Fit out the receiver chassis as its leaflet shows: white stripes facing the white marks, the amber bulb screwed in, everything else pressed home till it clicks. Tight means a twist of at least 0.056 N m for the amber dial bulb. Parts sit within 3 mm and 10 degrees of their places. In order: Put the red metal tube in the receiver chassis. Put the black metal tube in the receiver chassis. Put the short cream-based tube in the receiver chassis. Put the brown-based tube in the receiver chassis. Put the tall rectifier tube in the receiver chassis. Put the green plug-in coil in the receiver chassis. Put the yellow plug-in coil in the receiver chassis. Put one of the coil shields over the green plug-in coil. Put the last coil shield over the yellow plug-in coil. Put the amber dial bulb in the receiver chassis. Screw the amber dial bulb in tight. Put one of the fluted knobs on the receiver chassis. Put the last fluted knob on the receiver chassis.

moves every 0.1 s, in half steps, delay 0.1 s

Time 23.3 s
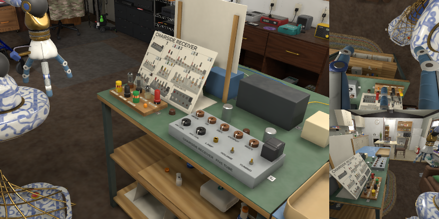C531 R408614484501600500466500594142t500418647i571541647m429541647e332534510

hold
B501498501
B503493503
B507487506
B511480509
B514473511
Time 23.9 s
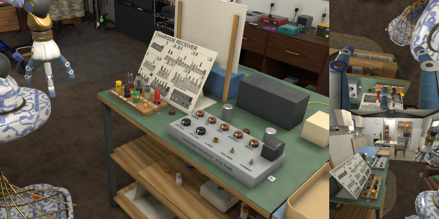C531 R410614483501600500465500594142t500418647i571541647m429541647e335534507

B517468514
B520462517
B523456519
B525452521
B528448523
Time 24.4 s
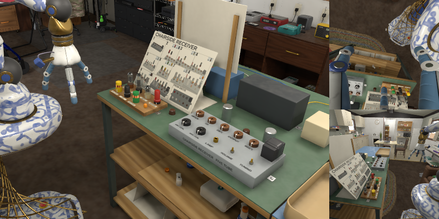C531 R431614472501600500459500591142t500418647i571541647m429541647e351534494

B530444524
B532441525
B532440526
B533439527
B534437528
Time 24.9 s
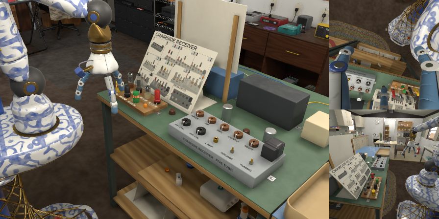C531 R459614460501600500451500587142t500418647i571541647m429541647e380534473

B533439527
B532440526
B532441526
B531442525
B529445524
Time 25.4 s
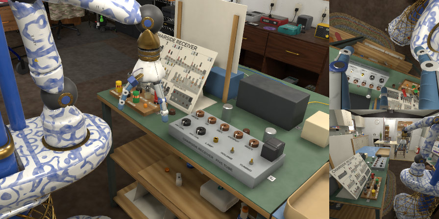C531 R493614449501600500442500582142t500418647i571541647m429541647e414534454

B527450522
B524455519
B521459518
B518465516
B516470513
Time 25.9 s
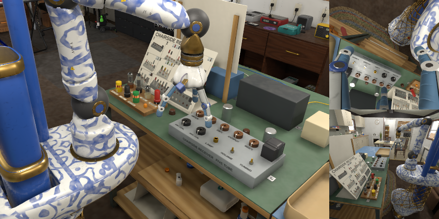C531 R523614442500600500435500576142t500418647i571541647m429541647e441534441

B514476511
B511484510
B507490506
hold
hold
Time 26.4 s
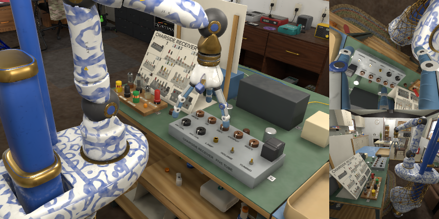C531 R533614441501600500433500574142t500418647i571541647m429541647e457533439

hold
R502510518500500500500t500503500i497499500m503498500 B500500500
R495516544t500509500i492496500m507496500
R488520572t500512500i490494500m510494500
R483524587t500510500i491494500m509495500
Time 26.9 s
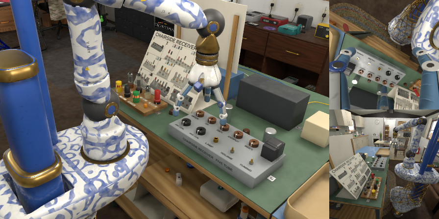C531 R532616448501600500433501574135t500425647i565538647m435538647e457533439

R478526594t500507500i491494500m509495500
R477526597t500506500i491495500m509495500
R477526597t500505500i491495500m509495500
R479526598t500506500i491495500m509495500
R479526596t500507500i491495500m509495500
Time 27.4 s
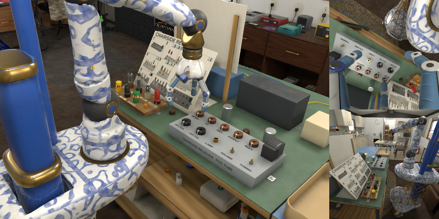C531 R525621472501600499433501574107t500436647i552530647m448530647e457533441

R477526599t500508500i491495500m509494500
R477526599t500508500i490494500m510494500
R477526599t500508500i490494500m510494500
R477526599t500508500i490494500m511494500
R477526599502498502500t500508500i489494500m511494500
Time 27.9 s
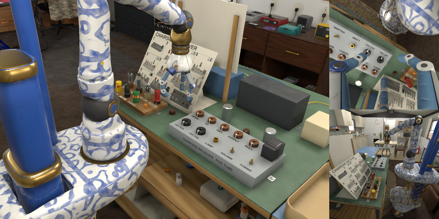C531 R517628499501600499433501574078t500448647i538522647m461522647e463532451

R477526599t500511500i489494500m511494500
R478528600t500512499i495497499m505497499
R477526599t500513499i495497499m505497499
R477526599t500512500
R479526598t500507498i488493496m512493496
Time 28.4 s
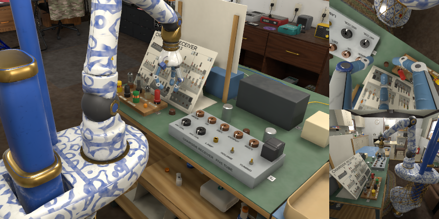C531 R508635529500600499432501574046t500466646i526515646m474515646e470534468

R478526600t500501500i499499500m501499500
R477526599t500502500i499499500m501499500
R479526596t500514496i487493494m513493494
R479526596t500500501i503502501m497502501
R479526590t500498501i505503502m495503502
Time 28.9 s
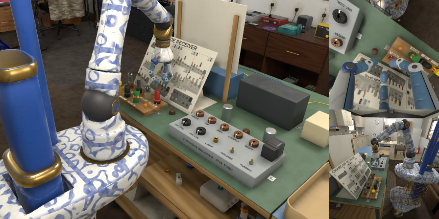C531 R501642555500600499432501574022t500478644i515509643m485509643e474541487

R486528564e487530556
R493528538
R501518516
R503508504
hold
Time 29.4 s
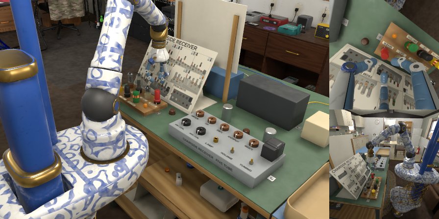C531 R497647568500600500432500574038t500473646i523513646m477513646e474548499

hold
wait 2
R504502501
R504514501
R502538500
R500558500
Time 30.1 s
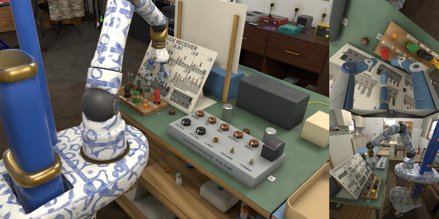C531 R497648568500600500432500574038t500473646i523513646m477513646e475549499

R500566500
R502562498
R502550498
R502530500
R502514500
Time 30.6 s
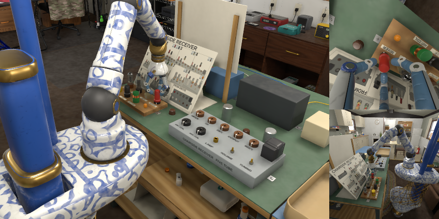C531 R497662568500600500432500574038t500473646i523513646m477513646e477553505

hold
hold
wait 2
R506504499
hold
hold
